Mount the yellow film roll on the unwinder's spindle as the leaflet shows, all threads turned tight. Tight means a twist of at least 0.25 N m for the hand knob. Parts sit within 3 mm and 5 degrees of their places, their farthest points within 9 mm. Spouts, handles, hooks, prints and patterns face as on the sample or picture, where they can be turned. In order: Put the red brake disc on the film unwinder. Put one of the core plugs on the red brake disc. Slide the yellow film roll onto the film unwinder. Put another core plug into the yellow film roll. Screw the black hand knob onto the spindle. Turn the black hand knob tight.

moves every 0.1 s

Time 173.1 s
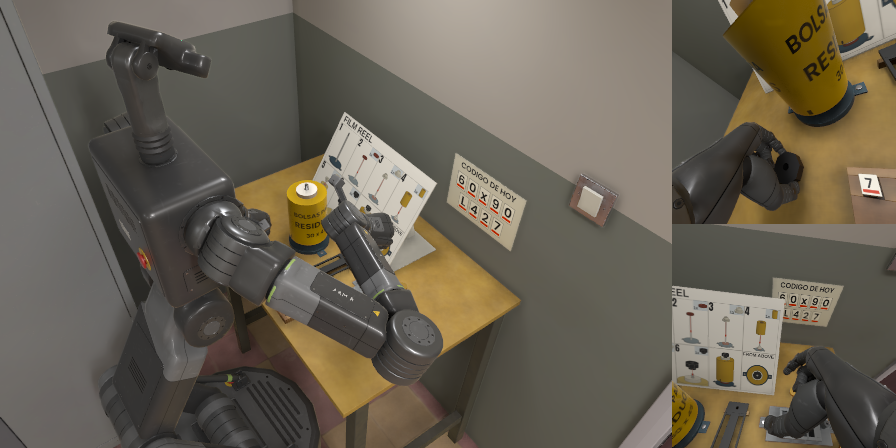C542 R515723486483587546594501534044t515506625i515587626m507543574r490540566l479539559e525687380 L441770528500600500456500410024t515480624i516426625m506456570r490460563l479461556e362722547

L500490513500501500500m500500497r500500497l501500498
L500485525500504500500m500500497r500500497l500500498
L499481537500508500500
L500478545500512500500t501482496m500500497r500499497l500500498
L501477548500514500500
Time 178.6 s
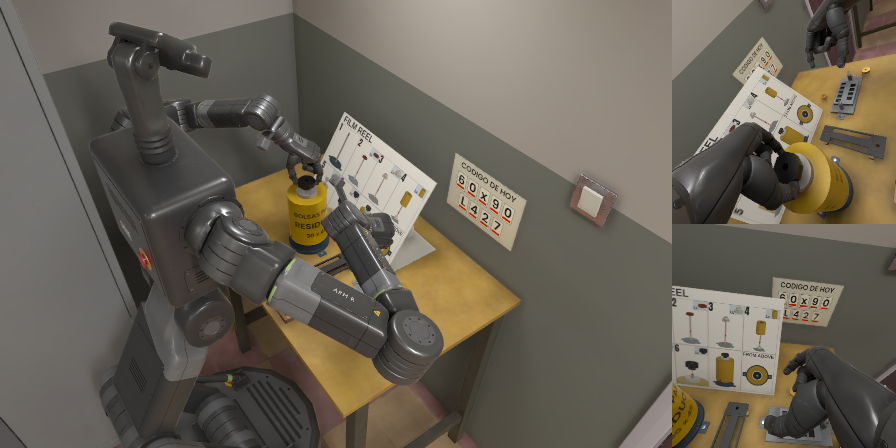C542 R516723486483587546594501534044t515506625i515587626m507543574r490540566l479539559e525687380 L476720535500600500400500508024t515480624i514426625m506455563r490457556l478459551e385694573

L499499499500508500500
L499500499500518500500
L499500500500533500500e498488505
L499500500500545499500
L499500500500552499500
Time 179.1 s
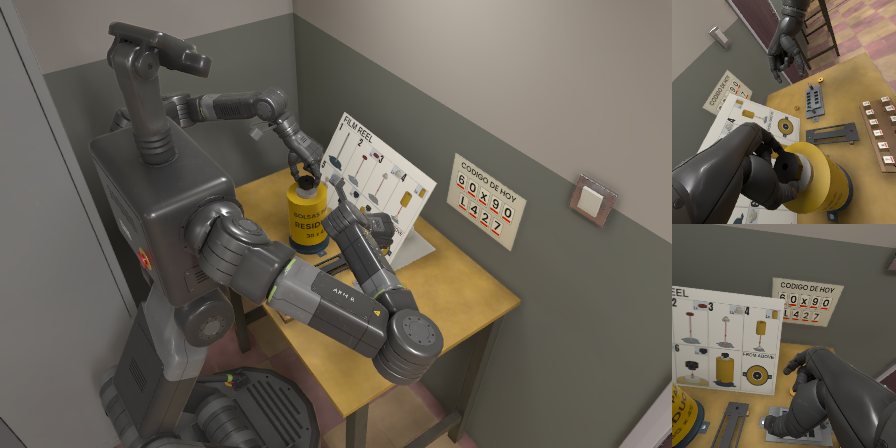C542 R516723486483587546594501534044t515506625i515587626m507543574r490540566l479539559e525687380 L476720535500600500417500555024t515480624i514426625m506455563r490457556l478459551e385690574

L499500500500555499500t500485497i503516497
L499500500500557500500t500493499i502507499
L499500500500557500500t500501500i500499500
L499500501500542500500
L498499503500521499500t500502500i499499500
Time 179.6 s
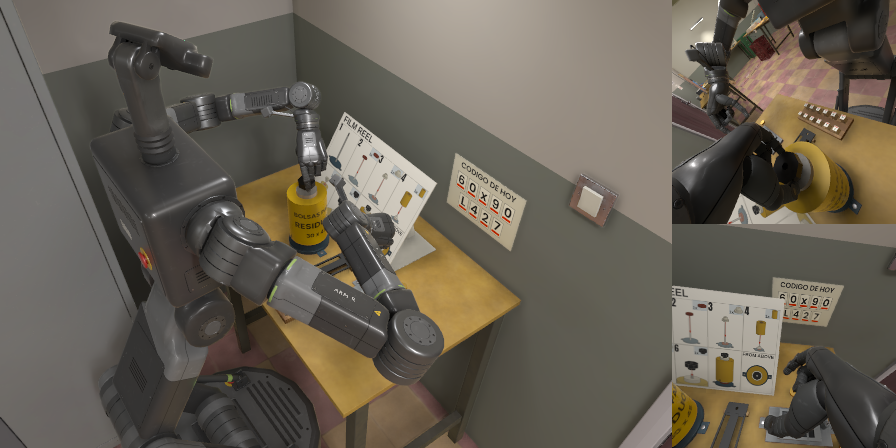C542 R516723486482587546594501534044t515506625i515587626m507543574r490540566l479539559e525687380 L476720535500600499487501599027t515481624i514423625m506455563r490457556l478459551e402690573

L489499509501503500500t500502500i500499500
L476499516501495500500t500504500i500498500
L475499524500492500500t500506500i502498500m500501505r500501504l500501504
L483499531500490500500m500502507r500501503l500501503
L498500530501490500500i502507500m500502508r500502507l501502506
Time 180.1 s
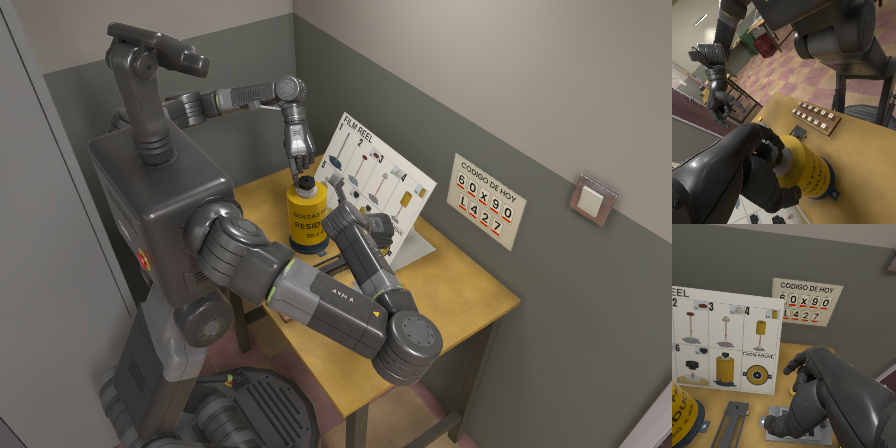C542 R515723485483587546594501534044t515506625i515587626m507543574r490540566l479539559e525687380 L467720545500600499479501598037t515487624i517413625m506457568r490458559l478460554e393689575

L513500525501490500500i499509500m500500506r500501504l500500503
L524500511501490499500i499507500m500499504l500500503
L527500496500490499500i498502500r500500502l500500502
L520500481500490500500i498497500r500500502
L510500470501491500500i498491500m500500501r500500502
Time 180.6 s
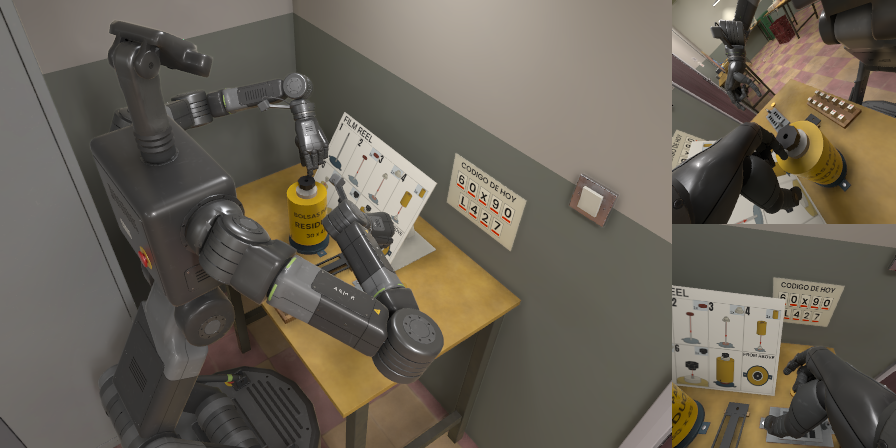C542 R516723486482587546594501534044t515506625i515587626m507543574r490540566l479539559e526687380 L477720547500600500463500593027t515488624i516434624m506456573r490459564l478460558e396689574

L495500466501491500500i498485501r500500502l501500501e490501501
L481501467500492500500i499477502
L467501473499493501500i498472502
L496496494501500500500t500495500l500501501 B500500500
L503496493501502499500t500494500i498467504
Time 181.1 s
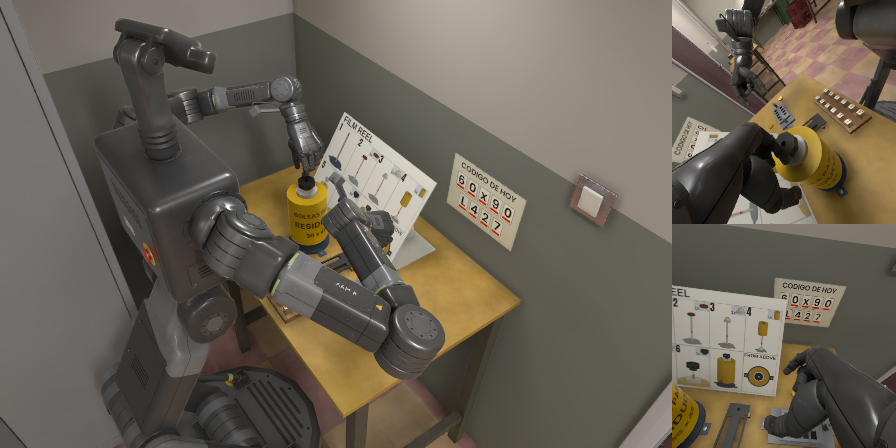C542 R514722487483587546594501534044t515507625i515587626m507543574r490540566l479539559e526686380 L475719546502600502452499588023t515486624i516438623m506456574r490459566l478461559e389688575

Li498464503
Li499465501
Li500463500
Li501465499
hold
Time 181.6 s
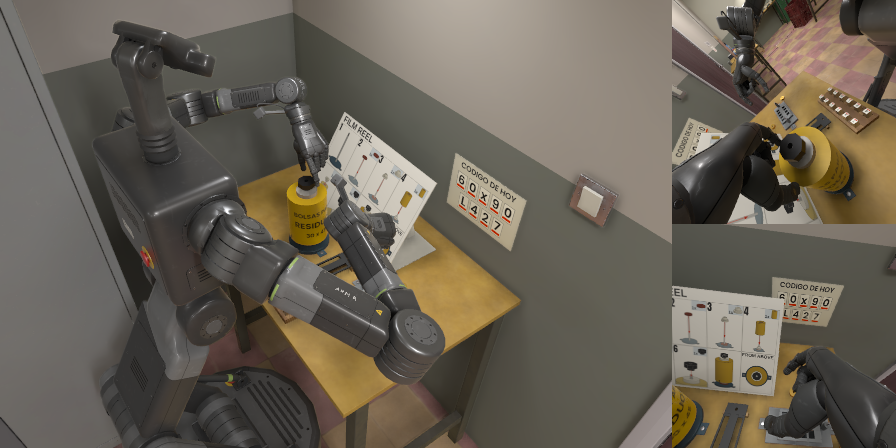C542 R516723486482587546594501533044t515507625i515587626m507543574r490540566l479539559e525687380 L477719543502600502452499588039t515482624i515400624m506456574r490459566l478461560e392688575

Li502498500
Li500519502
R501500502 Li499525502
Li500526501
Li501526500
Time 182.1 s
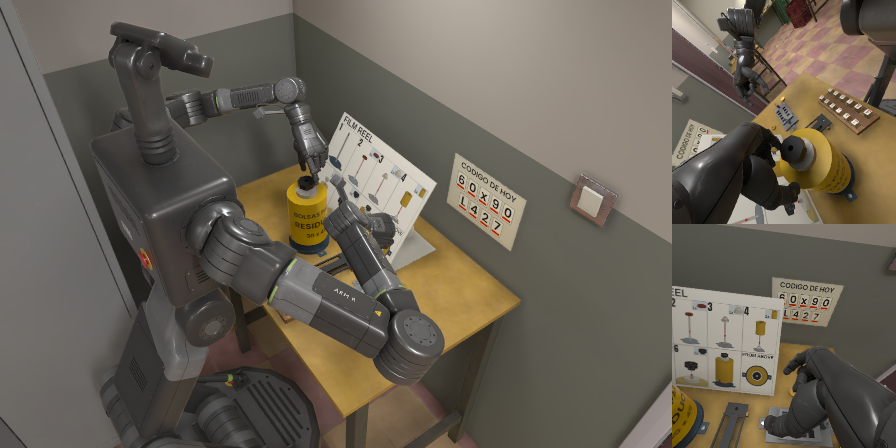C542 R516723486482587546594501533044t515507625i515587626m507543574r490540566l479539559e526687380 L477719543503600502452500588032t515482624i513412625m506456574r490459566l478461560e393688575

Li503524499
Li504522498
Li504521497
Li504521497
Li504519497
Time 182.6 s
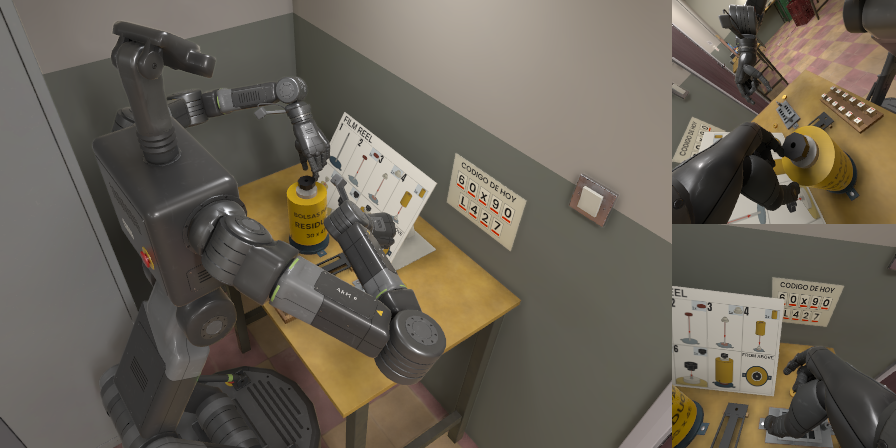C542 R516723486482587546594501534044t515507625i515587626m507543574r490540566l479539559e526687380 L478719544504600502450500587024t515481624i514428625m506457574r490459566l478461560e393688575

hold
Li503510498
Li502501500
Li501493502
Li500488504
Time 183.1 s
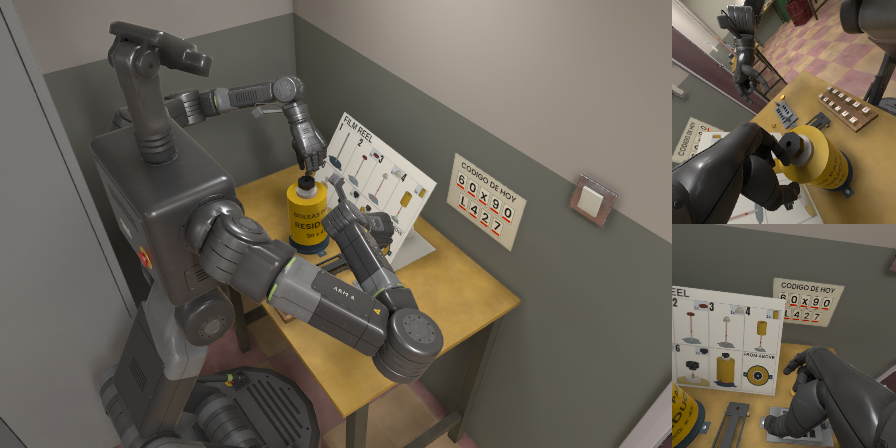C542 R515723486483587546594501534044t515507625i515587626m507543574r490540566l479539559e526687380 L476719544503600503451499587016t515481624i518444621m506456574r490459566l478461560e392688575

Li499483504
Li499480505
Li498476504
Li498473504
Li498471503
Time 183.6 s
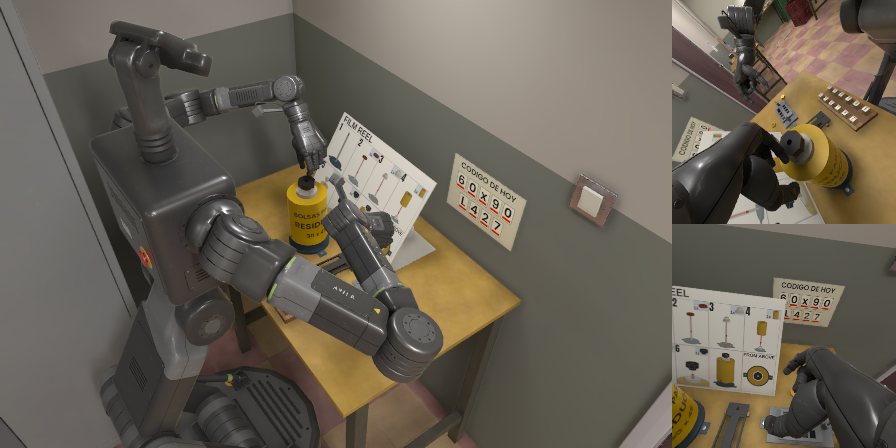C542 R516723487483587546594501534044t515507625i515587626m507543574r490540566l479539559e526687380 L476719545503600503451499587019t515481624i516438623m506456574r490459566l478461560e392688575

Li498470502
Li499471501
Li501477500
hold
Li503501501
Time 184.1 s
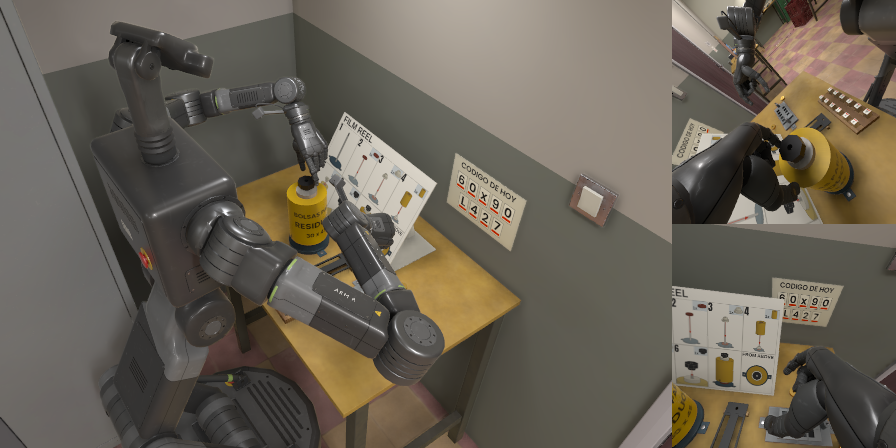C542 R516723485483587546594501533044t515507625i515587626m507543574r490540566l479539559e526687380 L476719543503600502452499587036t515482624i514405624m506456574r490459566l478461560e392688575

L498500500500501500500i503507501
Li503512502
Li503515501
Li502518501
Li502521500
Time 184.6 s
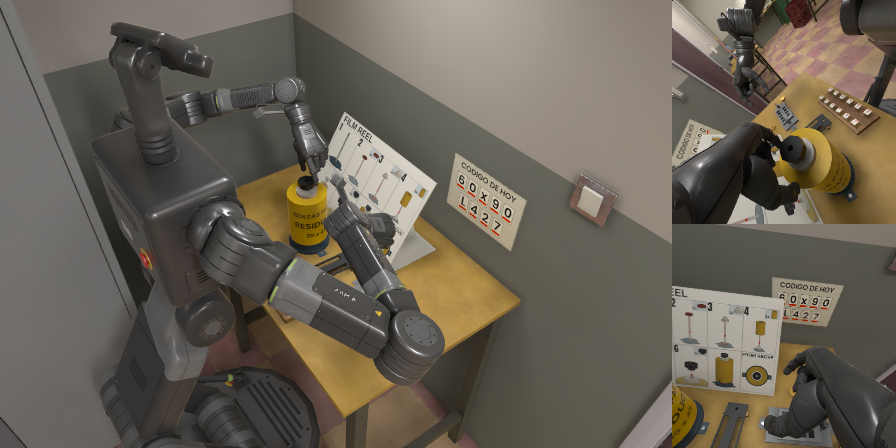C542 R516723486482587546594501534044t515507625i515587626m507543574r490540566l479539559e526687380 L477719543503600502452500588034t515482624i514409625m506456574r490459566l478461560e392688575

Li502523500
Li503524499
Li504525498
Li505525497
Li505524497
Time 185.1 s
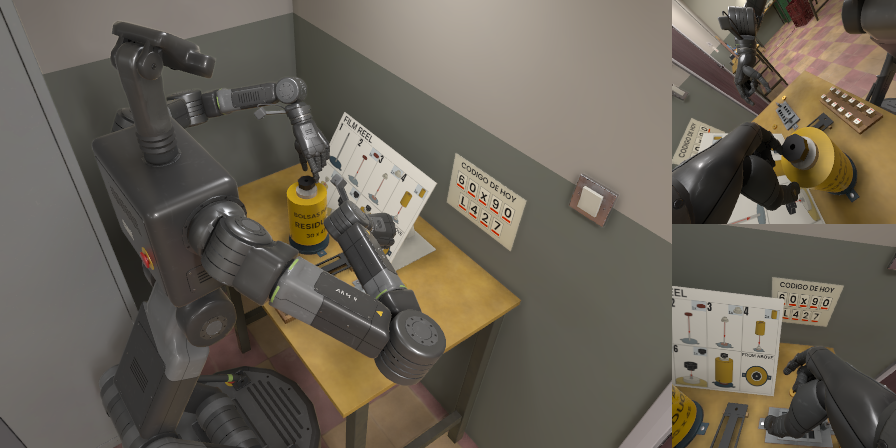C542 R516723486482587546594501533044t515507625i515587626m507543574r490540566l479539559e526687380 L478719543504600502451500587029t515481624i513420625m506456574r490459566l478461560e393688575

Li505523497
hold
hold
hold
L494500495i502501499
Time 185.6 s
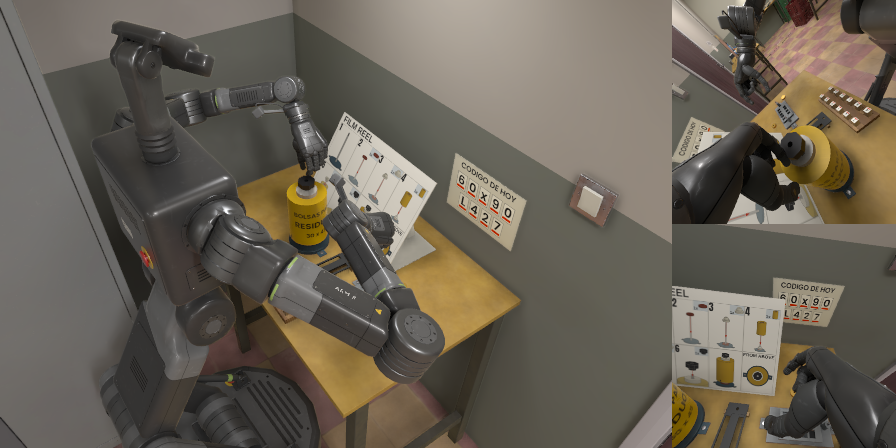C542 R515723486483587546594501534044t515507625i515587626m507543574r490540566l479539559e526687380 L476719544503600502451500587015t515481624i518446621m506456574r490459566l478461560e392688575

Li501492502
Li500487503
Li499482505
Li499478505
Li499474505
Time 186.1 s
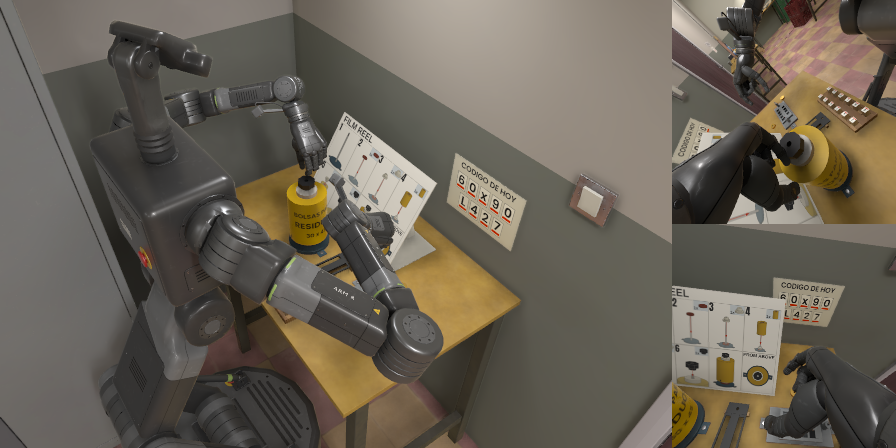C542 R516723486483587546594501534044t515507625i515587626m507543574r490540566l479539559e526687380 L476719545503600503452499588017t515481624i518443621m506456574r490459566l478461560e392688575

Li498471504
Li498469504
Li497468503
Li498468502
Li499470500
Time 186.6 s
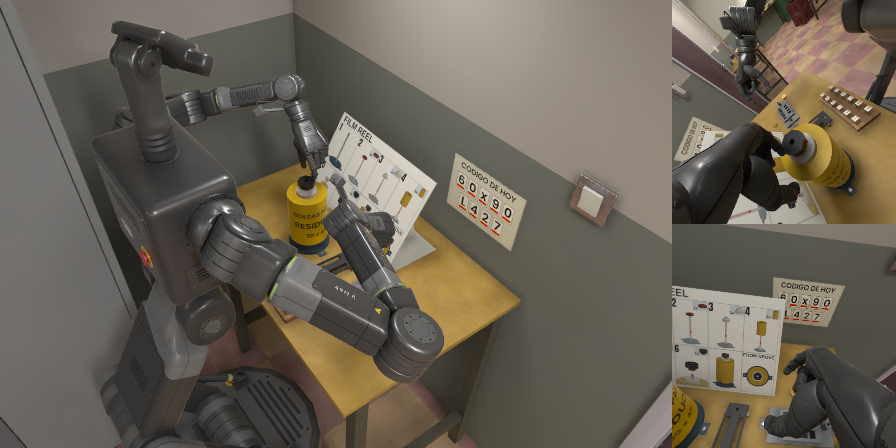C542 R516723486482587546594501534044t515507625i515587626m507543574r490540566l479539559e526687380 L477719545504600502451500587031t515482624i513415625m506456574r490459566l478461560e392688575

Li501480499
Li503495500
Li502504501
Li502509502
Li502514502
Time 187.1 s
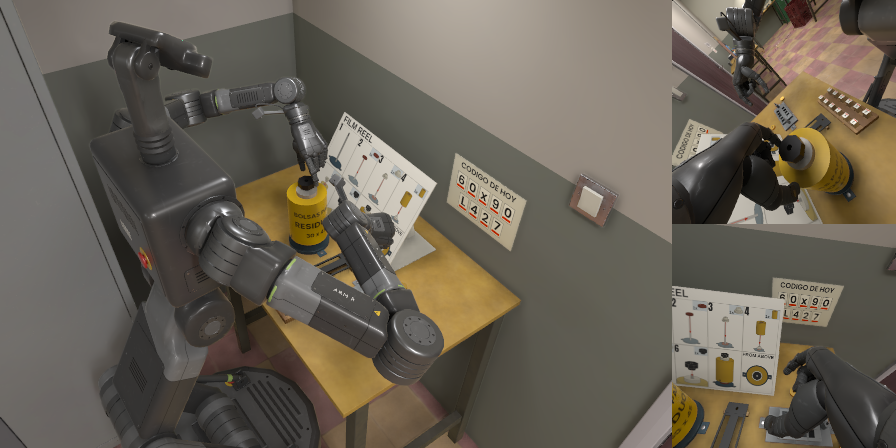C542 R516723486483587546594501533044t515507625i515587626m507543574r490540566l479539559e526687380 L476719543503600502452500588037t515482624i514404624m506456574r490459566l478461560e392688575

Li502517501
Li502520501
Li502522500
Li503524499
Li504524498
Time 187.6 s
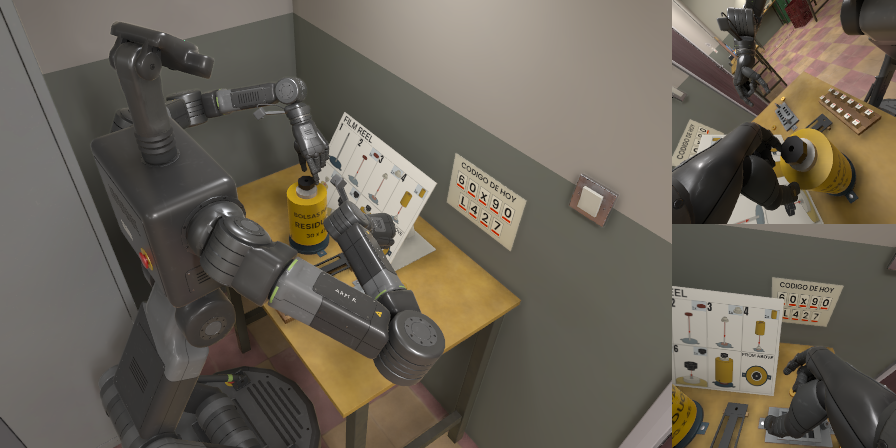C542 R516723486482587546594501533044t515507625i515587626m507543574r490540566l479539559e526687380 L477719542503600502452500588031t515481624i513414625m506456574r490459566l478461560e393689575

Li504525498
Li505525497
Li505524497
Li505524496
Li504517497
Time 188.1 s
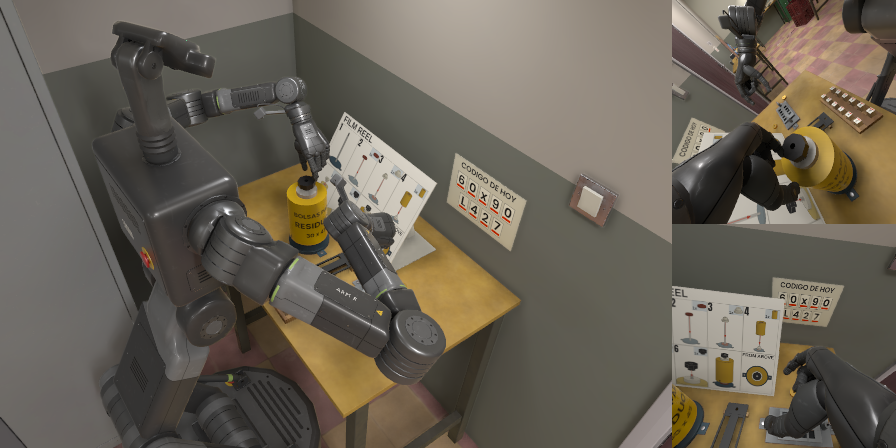C542 R516723486482587546594501534044t515507625i515587626m507543574r490540566l479539559e526687380 L478719543504600502451500587025t515481624i514426625m506457574r490459566l478461560e392688575

hold
hold
Li504513498
L492500499t500501500i504511498
L492502504498502502500t500507500i505503499
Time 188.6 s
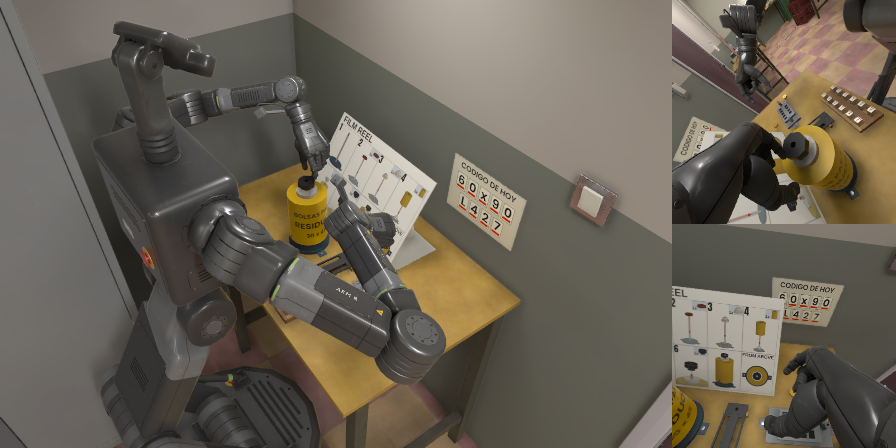C542 R516723486482587546594501534044t515507625i515587626m507543574r490540566l479539559e526687380 L478719544504600502450500587023t515482624i514430625m506457574r490459566l478461560e392688575

L492504510497502504500t500510500i505496500
L493505509497500504500t500509500i505492501
L497503504498497502500i503487502
L502503494499492501500i502487502
L506503484500487501500i502486501
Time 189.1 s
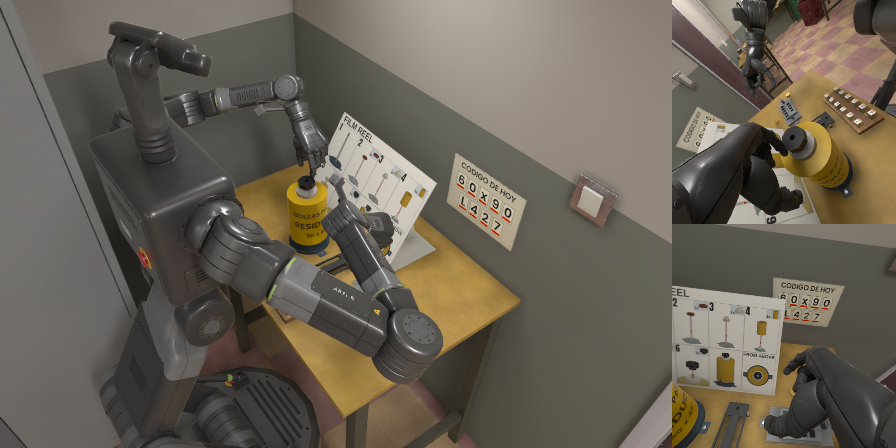C542 R515723486483587546594501534044t515507625i515587626m507543574r490540566l479539559e526687380 L477720547501600498443502582036t515492624i518425625m506456574r490459566l478461560e391689575

L506503475501484501500i502484501
L502501470501483500500i502486500
L495499470501483500500i501492499
L490498473500482500500i496501499
L491499482500473500500i495505500
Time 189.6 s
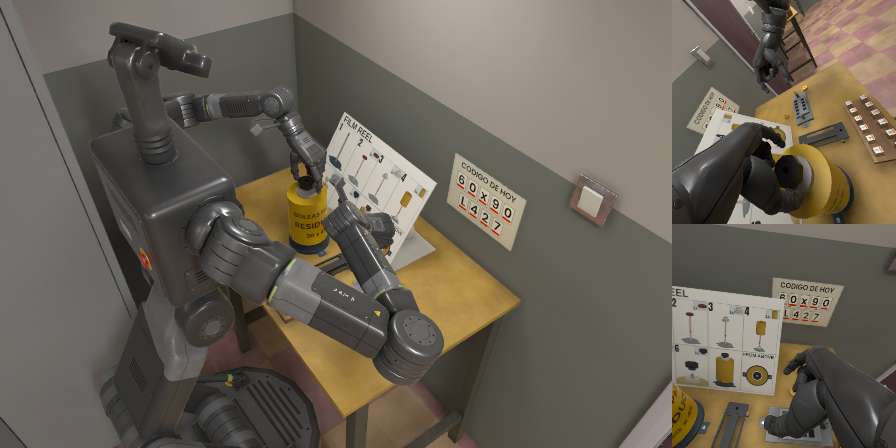C542 R516723486483587546594501534044t515507625i515587626m507543574r490540566l479539559e526687380 L476720533500600499420500561044t515492624i518410625m506456574r490459566l478461560e388690575

L496500492500462499500
L499499498500455499500
L500499499500453500500
L500499499500452500500
L501499499500452500500
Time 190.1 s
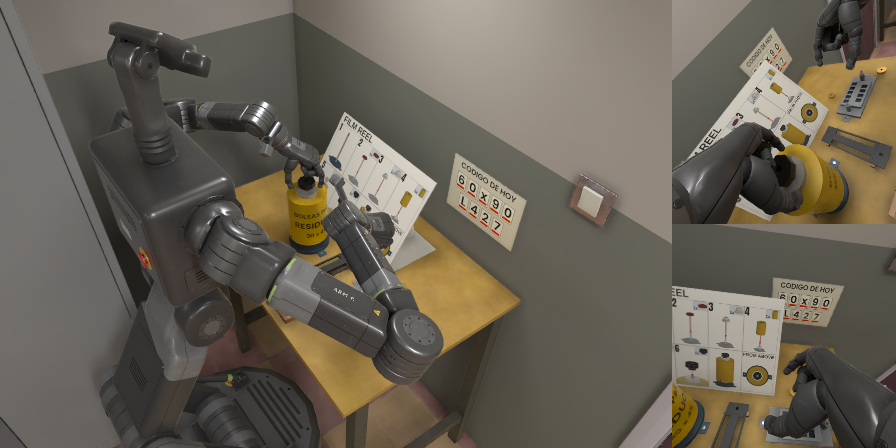C542 R516723486483587546594501534044t515507625i515587626m507543574r490540566l479539559e526687380 L476720532501600500401501486042t515492624i515414626m506456574r490459566l478461560e388693573

L500499500500451500500
L500499500500453500500
L500499500501466500500
L500500500501482500500
hold
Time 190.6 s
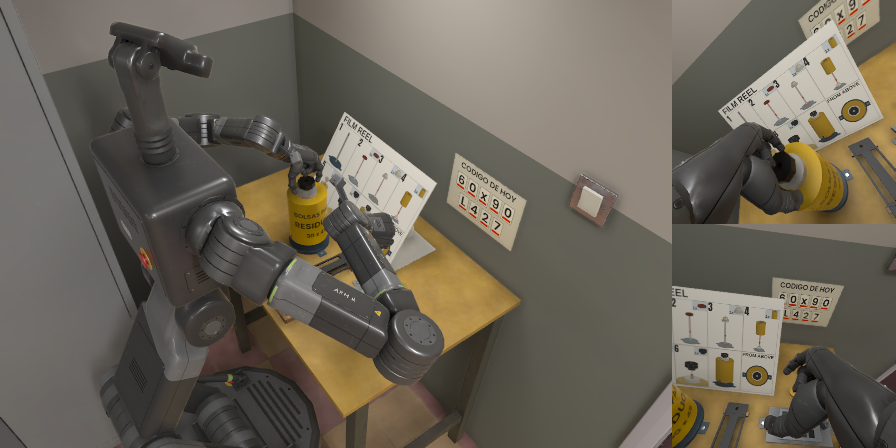C542 R516723486482587546594501534044t515507625i515587626m507543574r490540566l479539559e526687380 L476720532502600500425502434042t515492624i515414626m506456574r490459566l478461560e403701567

L498500500500499501500
hold
L499499500
hold
L500499501500502500500t500496500i500503500
L499499503500509500500t500495500i500504500e490492506
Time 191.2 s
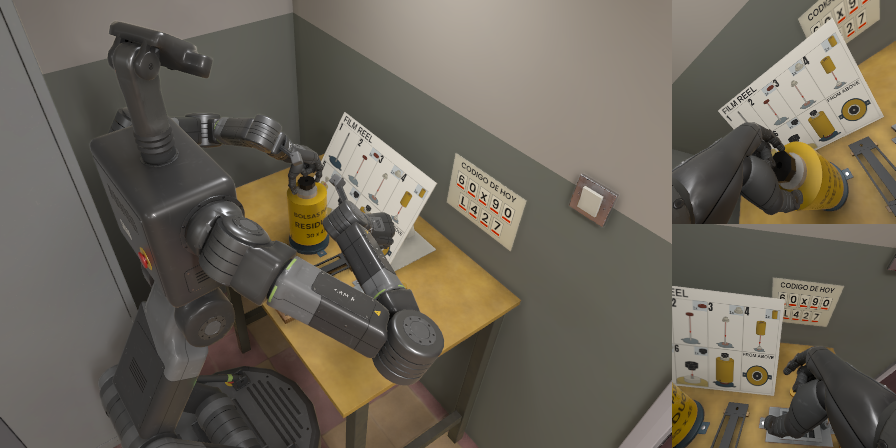C542 R516723486482587546594501534044t515507625i515587626m507543574r490540566l479539559e526687380 L476720532501600500424501436039t515490624i515416626m506456574r490459566l478461560e404701567

L499499505500515501500
L499499505499518500500t500496500i500504500
L499498505499518500500t500496500i500504500
L499498505500518500500i500505500
L500498504500515500500t500497500i500505500
